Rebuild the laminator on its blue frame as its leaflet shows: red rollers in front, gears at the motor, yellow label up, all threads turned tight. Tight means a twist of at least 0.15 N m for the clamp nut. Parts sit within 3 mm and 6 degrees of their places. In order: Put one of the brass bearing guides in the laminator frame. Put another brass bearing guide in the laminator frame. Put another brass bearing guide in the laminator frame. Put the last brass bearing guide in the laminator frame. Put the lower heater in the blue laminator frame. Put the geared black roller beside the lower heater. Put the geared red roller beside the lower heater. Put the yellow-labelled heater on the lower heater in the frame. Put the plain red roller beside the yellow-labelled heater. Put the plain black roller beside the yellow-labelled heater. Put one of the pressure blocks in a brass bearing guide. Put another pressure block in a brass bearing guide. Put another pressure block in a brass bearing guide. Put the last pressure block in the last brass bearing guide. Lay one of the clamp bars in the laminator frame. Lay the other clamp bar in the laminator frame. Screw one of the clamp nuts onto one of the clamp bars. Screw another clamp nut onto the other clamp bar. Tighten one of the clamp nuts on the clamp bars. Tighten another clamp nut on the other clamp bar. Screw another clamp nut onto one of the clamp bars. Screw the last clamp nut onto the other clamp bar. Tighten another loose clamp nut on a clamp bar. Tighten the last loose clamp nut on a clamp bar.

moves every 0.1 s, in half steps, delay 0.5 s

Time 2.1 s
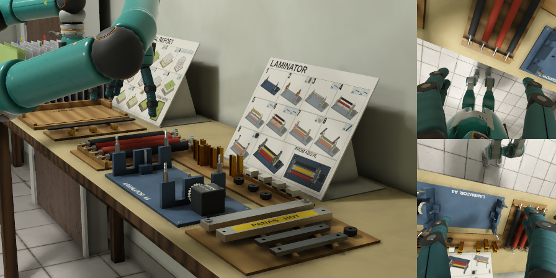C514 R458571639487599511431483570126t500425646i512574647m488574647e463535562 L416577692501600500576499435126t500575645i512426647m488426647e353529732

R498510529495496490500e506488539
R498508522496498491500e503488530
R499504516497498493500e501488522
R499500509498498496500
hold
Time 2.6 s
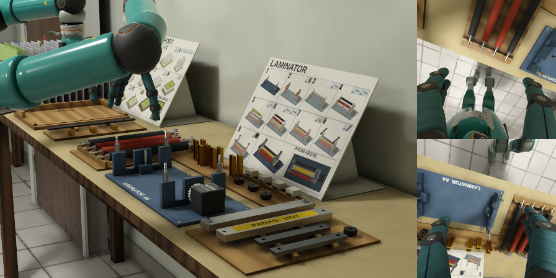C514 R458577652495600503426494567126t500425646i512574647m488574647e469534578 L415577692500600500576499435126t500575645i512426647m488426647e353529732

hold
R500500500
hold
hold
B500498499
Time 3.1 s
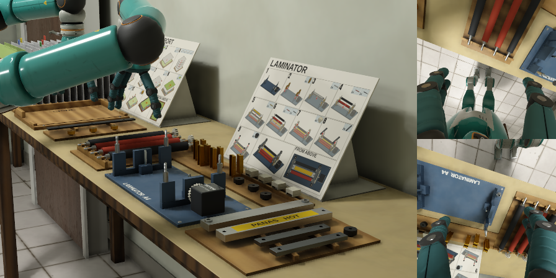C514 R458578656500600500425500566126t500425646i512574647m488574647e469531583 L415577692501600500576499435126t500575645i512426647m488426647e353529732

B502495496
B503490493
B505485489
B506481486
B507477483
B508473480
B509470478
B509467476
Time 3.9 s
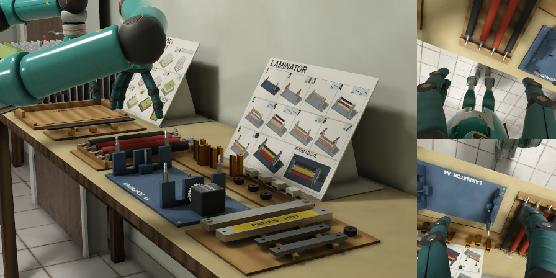C514 R460578653500600500425500567126t500425646i512574647m488574647e471531580 L418577691501600500575499434126t500575645i512426647m488426647e357529731

B510465474
B510464473
B510463473
B511463472
B511463472
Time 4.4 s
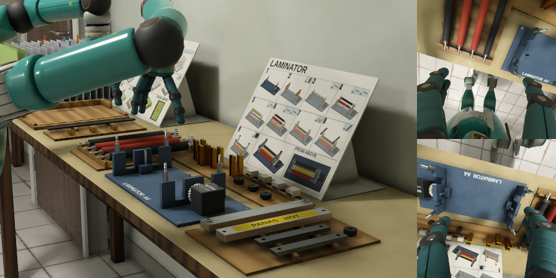C514 R477578637500600500431500572126t500425646i512574647m488574647e483531561 L438577677501600500570499428126t500575645i512426647m488426647e382529721

B510464473
B510465475
B510467476
B509470478
B508473480
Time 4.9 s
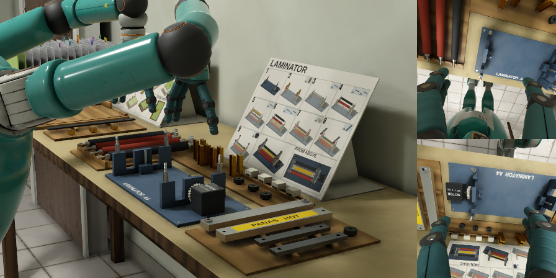C514 R495578615500600500438500578126t500425646i512574647m488574647e493531541 L460577659500600500563499422126t500575645i512426647m488426647e406529709

B507477482
B506481485
B504485489
R499500502 B503489493
B502494496
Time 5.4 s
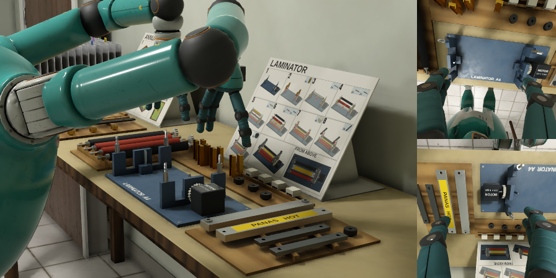C514 R512578591500600500446500584126t500425646i512574647m488574647e502531518 L481577638500600500555500416126t500575645i512426647m488426647e432529693

hold
hold
hold
hold
hold
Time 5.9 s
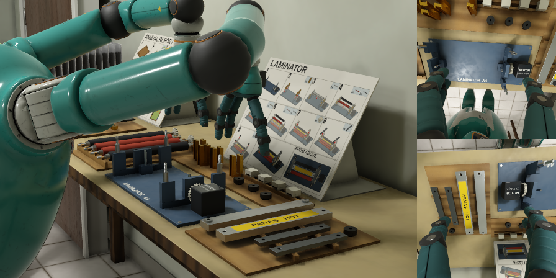C514 R519578578500600500450500587126t500425646i512574647m488574647e506531505 L491577626500600500551500414126t500575645i512426647m488426647e445529684

hold
hold
L502504513500502500500t500492500i500508500m500508500
L504510528t500488500i500512500m500512500
L507516549500504500500t500489500i500511500m500511500
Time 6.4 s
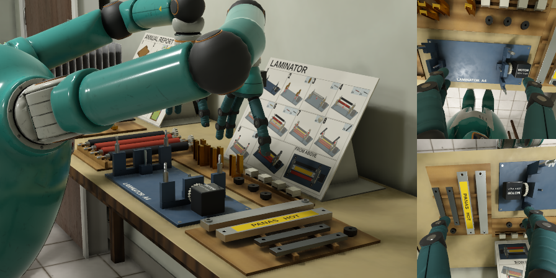C514 R519578577500600500450500587126t500425646i512574647m488574647e506531505 L491577626500600499550499414126t500575645i512426647m488426647e445529684

L508520564500508500500t500491499i500511499m500511499
L508522571500508500500t500493500i500511500m500511500
L510522572500508500500t500494500i500511500m500511500
L510522572500510500500t500494500i500512500m500512500
L510522572500510500500t500493500i500512500m500512500
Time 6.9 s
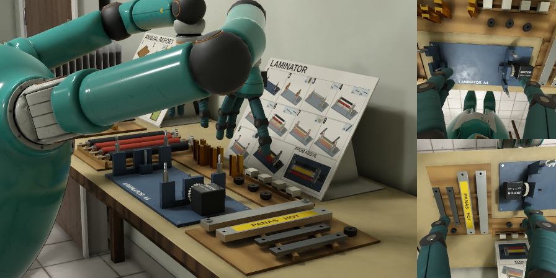C514 R519578577500600500450500587126t500425646i512574647m488574647e506531505 L492578630500600500549499413113t500566646i512436647m488436647e444530685

L511522570500510500500t500493500i500512500m500512500
L511522570502510501500t500492500i500512500m500512500
L510522572502510501500t500491500i500512500m500512500
L510524572500510500500t500491500i500512500m500512500
L510522572501508498500t500491500i500512500m500512500
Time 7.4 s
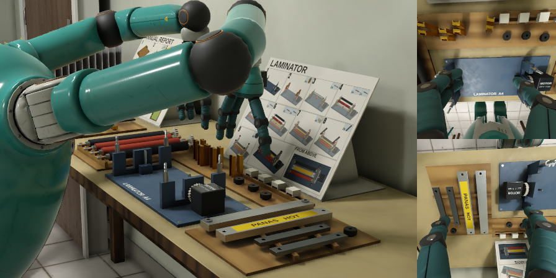C514 R519578577500600500450500587126t500425646i512574647m488574647e506531505 L494584649500600499542499409086t500555646i512452647m488452647e438536696

L509524569500508500500t500490500i500505500m500505500
L510528560500508500500t500488500i500505500m500505500
L507532549500506500500t500488500i500504500m500504500
L504530528t500494500i500501500m500501500
L501526510501502498500t500494498i500507498m500507498e498504503
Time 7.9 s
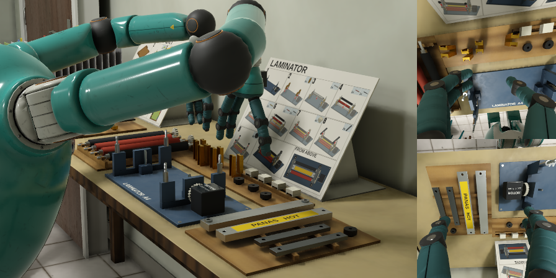C514 R519578577500600500450500587126t500425646i512574647m488574647e506531505 L497591671500600500532500405054t500542646i512471647m488471647e431542704

L502514501t500496500i500501500m500501500
L500504500t500495499i500503499m500503499
Lt500490497i500506498m500506498
Lt500499500i500501500m500501500
Lt500501501i500497501m500497501
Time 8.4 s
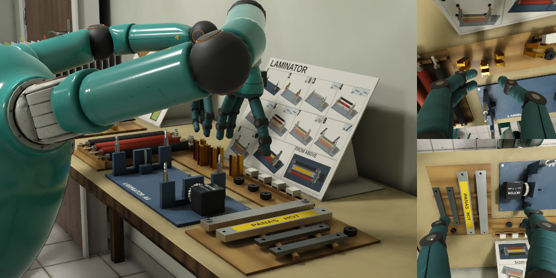C514 R519578577500600500450500587126t500425646i512574647m488574647e506531505 L498598682500600499528500404036t500529646i512476647m488476647e429545707

hold
hold
L499514502
L496528502
L496538502
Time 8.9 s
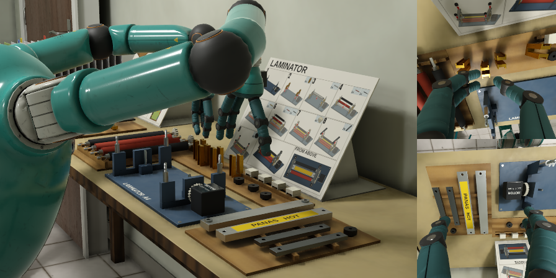C514 R519578577500600500450500587126t500425646i512574647m488574647e506531505 L498600682500600500528500404023t500521644i512481645m488481645e428545707

L498538503
L499532502
L500522500
L500510500
L500504500
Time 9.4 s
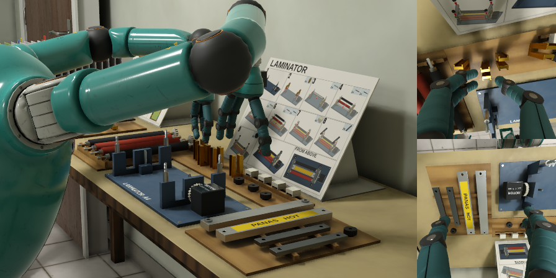C514 R519578577500600500450500587126t500425646i512574647m488574647e506531505 L498603682500600500528500404029t500524645i512477646m488477646e428547708

hold
hold
R499504516t500504500i500496500m500496500 L500500500t500496500i500504500m500504500
R500506535500502500500t500512500i500488500m500488500 Lt500493500i500507500m500507500
R500512561500504500500 Lt500494498i500505499m500505499
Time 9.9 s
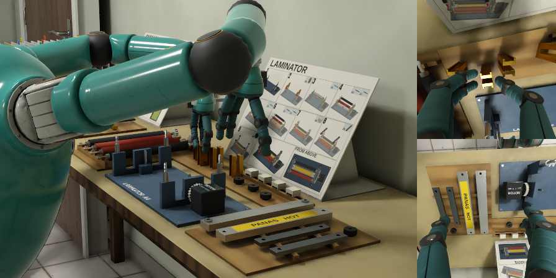C514 R519578577500600500450500587126t500425646i512574647m488574647e506531505 L498610682500600500528500404029t500524645i512477646m488477646e428550708

R499516582500504500500t500510499i500490499m500490499 Lt500486495i500511497m500511497
R499518596500504500500t500507499i500490499m500490499 Lt500501500i500500501m500504500
R500520603501506498500t500506500i500489500m500489500e526500596 Li500499501m500499501
R498520607501508498500t500506500i500488500m500488500 Lt500495499i500505499m500504499
R499518608501508498500t500506500i500487500m500487500 L500498500t500484494i500513495m500511496
R499520608500506500500t500507500i500488500m500488500 L500486500t500478490i500518493m500517493
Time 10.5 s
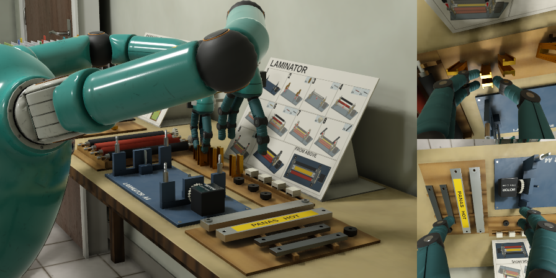C514 R519580587500600500452500588109t500436646i512562647m488562647e512532516 L497610682500600500528500404019t500518645i512482646m488483646e428550708

R499522605501506498500t500508500i500488500m500488500 L500470500i500515494
R499520605501508498500t500509500i500488500m500488500e490506604 L500444500t500481491i500515494m500518493
R498518607501508498500t500509500i500488500m500488500e480504608 L498424499t500482492i500514494m500517493
R499518608502506497500t500509500i500488500m500488500 L490410496500498500500t500483493i500514495
R501520602501506498500t500509500i500489500m500489500 L477410491501496503500i500513495m500516494
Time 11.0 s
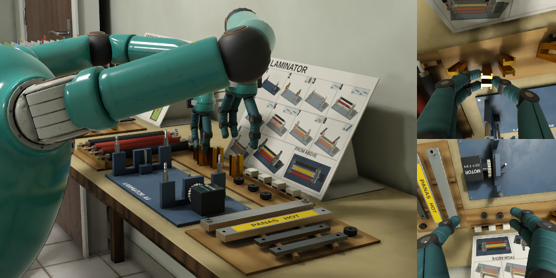C514 R519585616499600500457500590082t500446645i512545646m488545646e517534545 L497609682500600500528500404013t500515644i512485646m488484646e428550708

R500522584501504498500t500512500i500495500m500495500 L455418482502494501500t500484493m500515494
R500526566501502498500t500512500i500496500m500496500 L434434473502492501500i500512495
R500528538t500512500 L419456467503488502500t500485493m500514494
R500526512503502499500t500502500i500497500m500497500 L414478464503488502500t500486494i500511496m500514495e452476520
R500516500t500508498i500491498m500491498 L418508466502490501500i500510496m500513495e451486522
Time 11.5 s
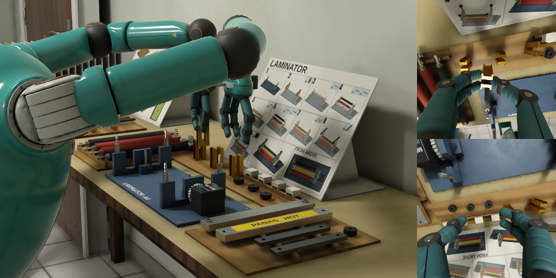C514 R519590642500600499463501593056t500457646i512530647m488530647e513536568 L497594682500600500528500404012t500515644i512486646m488485646e427543708

Rt500502500i500499500m500499500 L426534471501492503500
Rt500509498i500496499m500496499 L451552481501494503500
R502502501t500501501i500504501m500504501 L476556490499496502500t500487494
L491544495
L497528498
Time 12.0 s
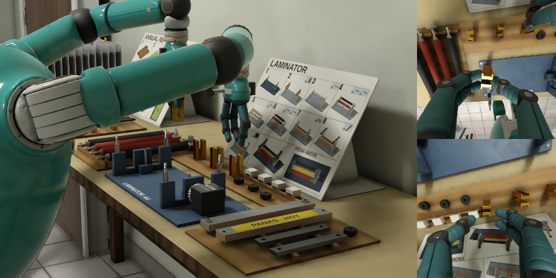C514 R519598656500600500466500594033t500472646i512522647m488522647e507542583 L477579674500600502537502407012t500515644i512486646m488485646e415534713

L500514500
L500504500
hold
hold
hold
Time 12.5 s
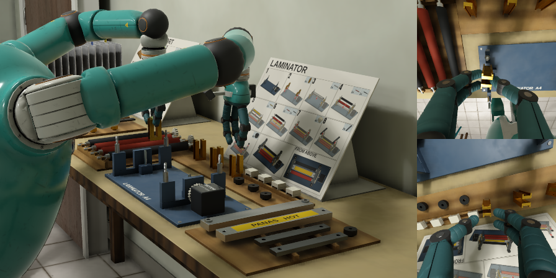C514 R519598657500600500466500594026t500477645i512521646m488521646e507542583 L468590670499600503541503409012t500515644i512486646m488485646e411538716

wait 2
L502500501500490500500
L504504500497476501500
L504508498497474501500
L501508498
L498506499
L497506498
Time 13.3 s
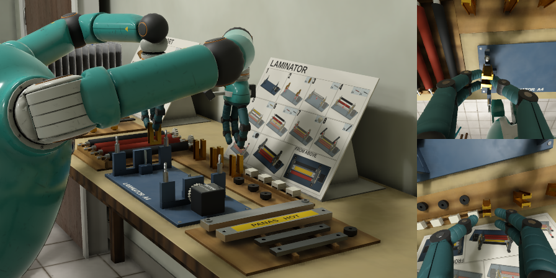C514 R519598657500600500466500594029t500476646i512522647m488522647e507542583 L468592670499600502542503409012t500515644i512486646m488485646e411539716

L497508498
L500510500
L502510501
L500510500
L500510500
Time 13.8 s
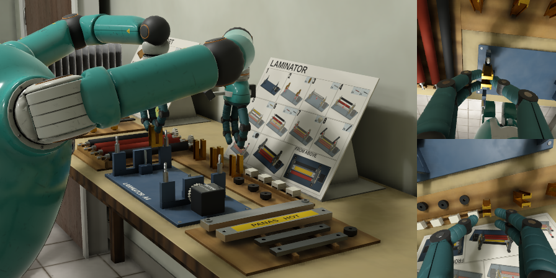C514 R519598657500600500466500594029t500476646i512522647m488522647e507542583 L468594670498600501553502416012t500515644i512486646m488485646e411539716

L500510500
L500510500
L500510500
L500510500
L500510500
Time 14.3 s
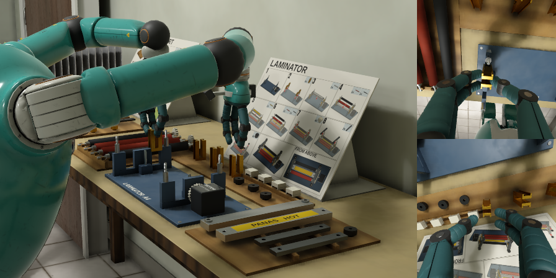C514 R519598657500600500466500594029t500476646i512522647m488522647e507542583 L468597670498600501553502415012t500515644i512486646m488485646e412541716

L500510500i500509497
L500510500
L500510500
L500510500
L500510500
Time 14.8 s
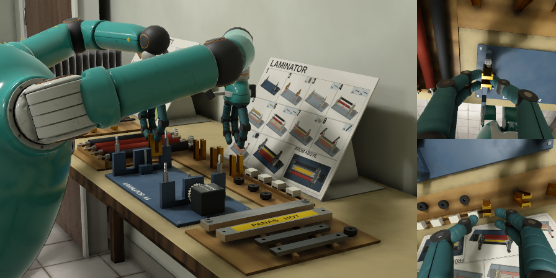C514 R519598657500600500466500594029t500476646i512522647m488522647e507542583 L468600670498600501553502415012t500515644i512486646m488485646e412542716

L500510500
L500510500
L500510500e499498502
L500510500e501498498
L500506500
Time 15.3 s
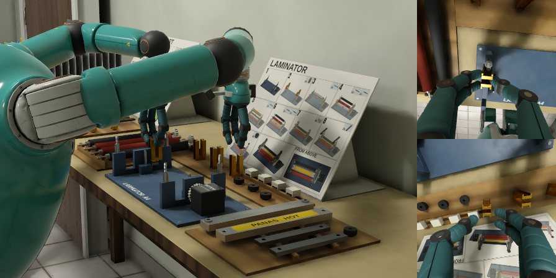C514 R519598657500600500466500594029t500476646i512522647m488522647e507542583 L468603670498600501553502415012t500515644i512486646m488485646e412544717

hold
L500500500
hold
hold
L500500500
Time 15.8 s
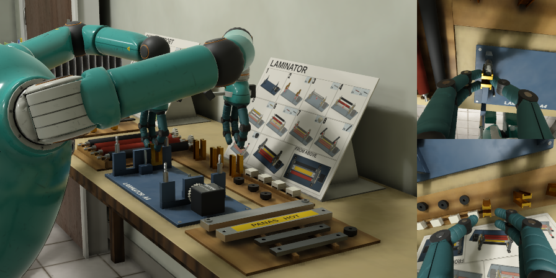C514 R519598657500600500466500594029t500476646i512522647m488522647e507542583 L468606670498600501553502415012t500515644i512485646m488485646e412544717

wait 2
R500502500
R497514501
R497528501
R498536499
R498538499500502500500
R499532502
R500522500
R500510500
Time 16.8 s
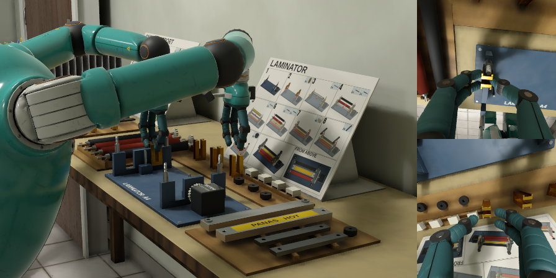C514 R518600657500600500466500594029t500476646i512522647m488522647e507542583 L468606670498600501553502415012t500515644i512485646m488485646e412544717

hold
R500500500
hold
Rt500505500i500496500m500496500 Lt500490496i500507497m500511496
Ri500495500m500495500 Lt500497499i500503499m500504499
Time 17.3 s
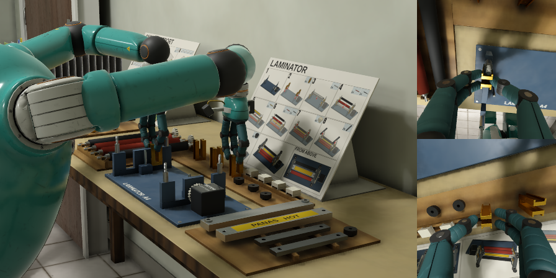C514 R518608657500600500467500594029t500476646i512522647m488522647e508547583 L468606670498600501553502415012t500515644i512485646m488485646e412544717

Rt500505500i500495500m500495500 Lt500501500i500499500m500499500
Rt500505500i500495500m500495500 Lt500502500i500498500m500498500
Rt500505500i500495500m500495500 Lt500503500i500496500m500497500
Rt500506498i500496499m500496499 Lt500504500i500496500m500496500
Rt500511495i500492497m500492497 Lt500505500i500495500m500495500
Rt500514493i500489495m500489495 Li500496500
Rt500512495i500490496m500491496 Lt500503501
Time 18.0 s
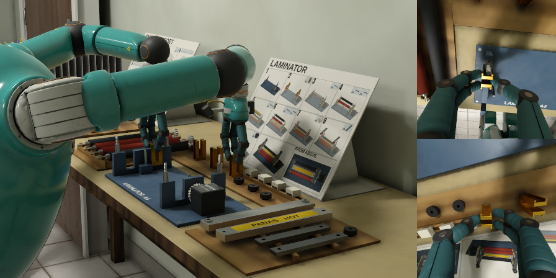C514 R518608657500600500467500594020t500481646i512518647m488518647e508547583 L468606670498600501553502415014t500516645i512485646m488484646e412544717

Rt500512495i500489496m500490496
R500496500t500513495 L500498500
R500486500 L500488500
R500470500 L500472500
R499446497 L504450505
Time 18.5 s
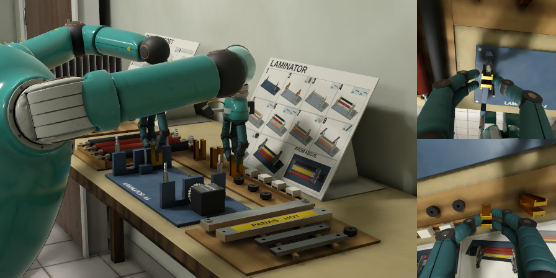C514 R518608657500600500467500594013t500485645i512515646m488515646e508547583 L468606670498600501553502415025t500522645i512479646m488479646e412544717

R497426493e495458492 L513434513
R490416478500498500500e504452479 L535440531498506499500
R484418457500494500500e511452455 L556458551498512499500
R478434437502492501500e520456433 L568486561500514500500
R471450421501492503500 L572506563500516500500
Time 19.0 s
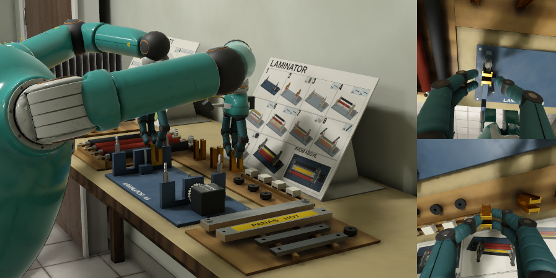C514 R518604657500600500467500594013t500485645i512515646m488515646e508546583 L468601670498600501553502415028t500523646i512478646m488478646e412543717

R466462413501490503500 L572514563499516497500
R464470410501490503500 L566520560499514497500
R463480407499490502500 L554528550501512498500
R463490407499490502500 L539530536501508498500
R466508411501492503500 L521528520501504498500
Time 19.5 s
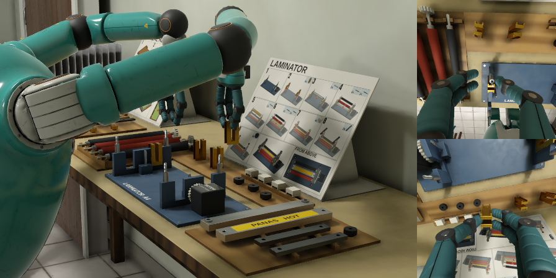C514 R514584646500600501462499593012t500485645i512515646m488515646e510534573 L481591682498600500546501411028t500523646i512478646m488478646e414540715

R469528420501492503500e503504422 L506524506501502498500
R478544444 L500514500
R487550471499498502500 L500504500
R496544488
R499530497499498502500t500512495m500491497
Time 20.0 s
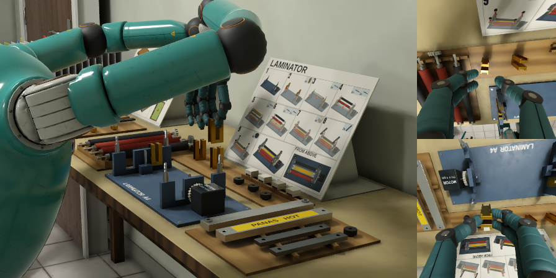C514 R505578621500600502454498589012t500485645i512515646m488515646e515530549 L495597695499600499536500407028t500523646i512478646m488478646e423545711

R498514499 L500500500
hold
hold
hold
hold
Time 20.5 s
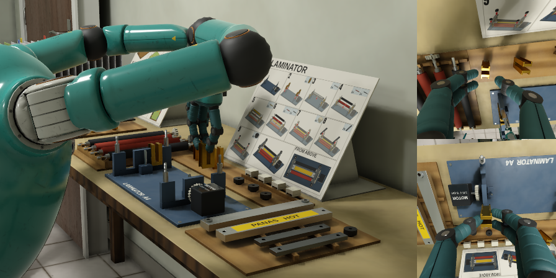C514 R501590611499600503451497587012t500485645i512515646m488515646e517534536 L495600695500600500536500407028t500523646i512478646m488478646e423546711

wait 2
R500502500
R500506500499496497500
R501508498500494496500
R503508499
R502506501
R502506501
R502508501
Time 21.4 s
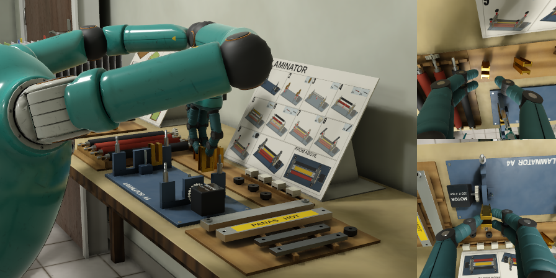C514 R501591611499600502450497587013t500485645i512515646m488515646e517535536 L495600695500600500536500407028t500523646i512478646m488478646e423546711

R500508500
R500508500
R500510500
R498512499
R498510499
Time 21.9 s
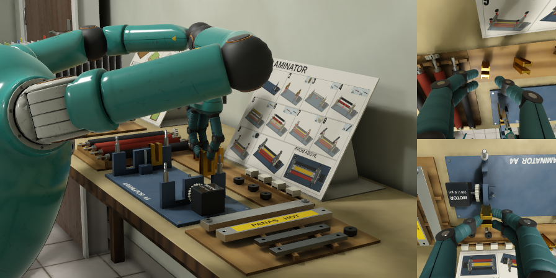C514 R501593611500600503448498586013t500485645i512515646m488515646e517536537 L495600695500600500536500407028t500523646i512478646m488478646e423546711

R500510500
R500510500
R500510500
R500510500
R500510500
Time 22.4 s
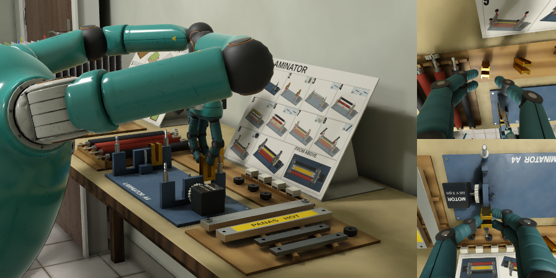C514 R501596611500600502448498586013t500485645i512515646m488515646e518538537 L495600695500600500536500407028t500523646i512478646m488478646e423546711

R500510500
R500510500
R500510500
R500510500
R500510500
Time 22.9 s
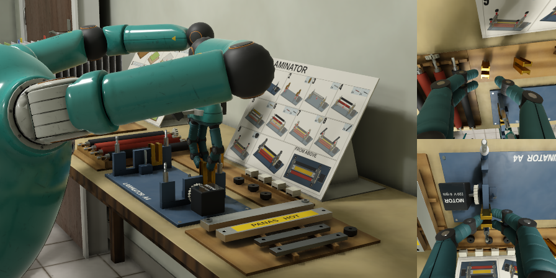C514 R501599611500600502448498586013t500485645i512515646m488515646e518539537 L495600695500600500536500407028t500523646i512478646m488478646e423546711

R500510500
R500510500
R500510500
R500508500
hold
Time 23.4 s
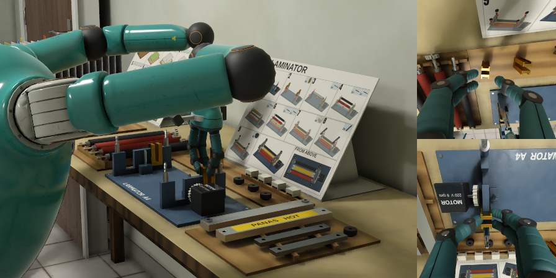C514 R501602611500600502448498586013t500485645i512515646m488515646e518540537 L495600695500600500536500407028t500523646i512478646m488478646e423546711

R500498500
hold
R500500500
hold
hold
hold
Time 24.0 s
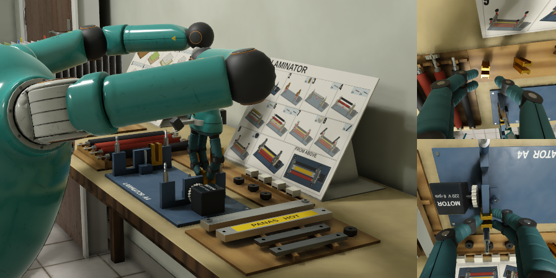C514 R501604611501600503448498586012t500485645i512515646m488515646e518542537 L495600695500600500536500407028t500523646i512478646m488478646e423546711

L499514502
R498500499 L498530503
L498538503
L499538502
L500532500
L500522500
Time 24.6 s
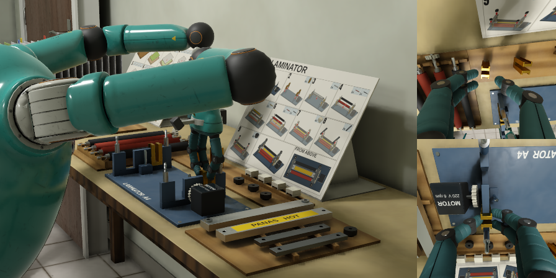C514 R501604611501600503448498586012t500485645i512515646m488515646e518542537 L495600695500600500536500407028t500523646i512478646m488478646e423546711

L500510500
hold
hold
hold
Rt500506498i500494498m500495498 Lt500495500i500504500m500505500
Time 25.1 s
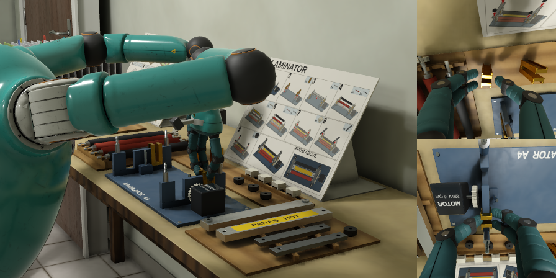C514 R501604611501600503448498586012t500485645i512515646m488515646e518542537 L495609696500600500536500407028t500523646i512478646m488478646e423551712

Rt500499500i500499500m500499500
Rt500498500i500502500m500502500 Lt500495500i500504500
Rt500498500i500503500m500503500 Lt500495500i500504500m500505500
Rt500497500i500504500m500504500 Lt500495500i500504500m500505500
Rt500494500i500505500m500505500 Li500504500
Lt500496498i500502499m500503499
Rm500503500 Lt500490495i500507497m500507496
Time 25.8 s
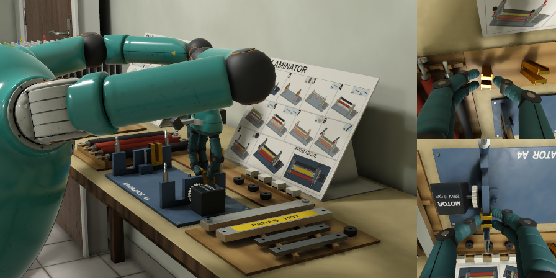C514 R501604611501600503448498586014t500484645i512516647m488515646e518542537 L495610696500600500536500407022t500520646i512480646m488481647e423551712

Rm500502500 Lt500486493i500510496m500511495
Lt500488495i500508497m500510496
R500492500 L500492500t500487494i500509496m500511496
R500478500 L500476500t500486494i500510496m500512496
R501458506 L500452500i500511496
